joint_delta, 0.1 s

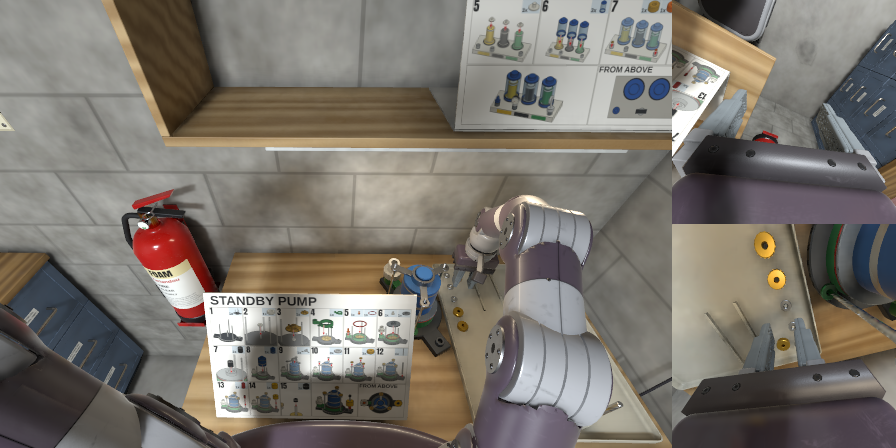R joints 19 38 25 71 1 45 -11, 509 -343 85, 0 1 -100, 14 99 1, 29. L joints 69 -10 22 136 0 32 -52, 137 386 178, 0 -1 -100, -30 95 -1, 94. Torso joints 766. Base. Camera 24 0 767, 72 1 -69, 1 -100 0

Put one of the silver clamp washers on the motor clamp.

R482549481450499514519500 L500500500500499500501500 B500500500
